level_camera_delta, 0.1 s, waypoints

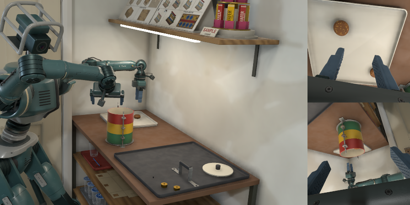R -178 435 1622, -5 70 71, -100 0 -8, 110. L -61 583 2268, -3 100 0, 30 1 -95, 53. Base. Camera 725, 1 26 97, 100 -5 0

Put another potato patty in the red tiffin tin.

R500500500 L496539551500493498500 B500500500
